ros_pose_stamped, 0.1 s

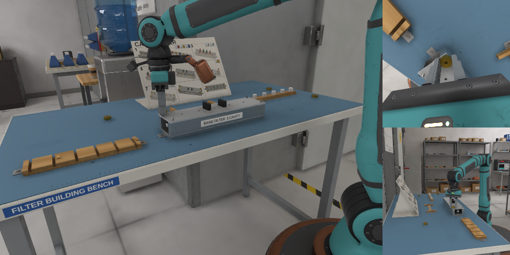R 346 538 72, 0 0 -100, 100 -6 0, 25. Camera -412 554 295, 93 -13 -36, -15 -99 -4
pose: {position: {x: 0.3457, y: 0.5381, z: 0.0724}, orientation: {x: 0.729, y: 0.685, z: 0.002, w: 0.001}}
gripper: {position: 0.0249}

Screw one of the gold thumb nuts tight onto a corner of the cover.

pose: {position: {x: 0.3454, y: 0.5383, z: 0.0730}, orientation: {x: 0.780, y: 0.625, z: 0.002, w: 0.001}}
gripper: {position: 0.0000}
